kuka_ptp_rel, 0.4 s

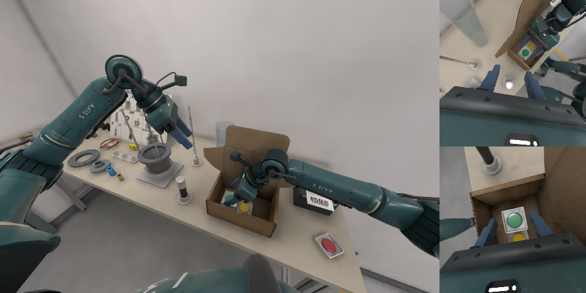R joints 67 25 -80 103 -107 64 -7, 424 46 72, 7 50 -86, 99 -14 0, 68. L joints 66 52 -37 112 -85 96 -13, 444 189 270, 19 -46 -87, -93 -38 0, 53. Torso joints 330. Base. Head 13 37. Camera 114 19 512, 78 17 -60, 22 -98 0

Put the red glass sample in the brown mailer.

R: PTP_REL {A1 5.59, A2 5.83, A3 3.65, A4 10.39, A5 5.81, A6 5.21, A7 5.04}
L: PTP_REL {A1 -0.09, A2 0.02, A3 -0.02, A4 0.00, A5 -0.05, A6 -0.07, A7 -0.06}
L: GRIP(52.6)
